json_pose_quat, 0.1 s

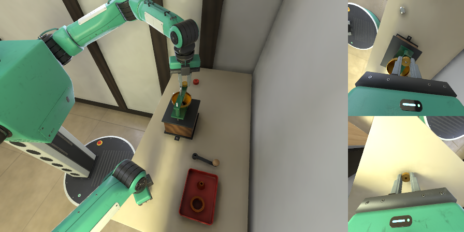R 525 -256 816, 0 0 -100, -52 85 0, 22. L 669 134 1020, -1 0 -100, 99 11 -1, 22. Base. Camera 688 -379 1474, -9 60 -80, 100 7 -6
{"right": {"position": [0.525, -0.256, 0.816], "rotation": [0.001, -0.269, 0.963, 0.001], "gripper": 0.022}, "left": {"position": [0.669, 0.134, 1.020], "rotation": [0.003, -0.666, -0.746, 0.001], "gripper": 0.022}, "base": [0.000, 0.000, 0.000]}

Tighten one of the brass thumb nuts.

{"right": {"position": [0.525, -0.256, 0.815], "gripper": 0.000}, "left": {"position": [0.670, 0.134, 1.019], "rotation": [0.000, -0.840, -0.543, 0.002], "gripper": 0.000}}
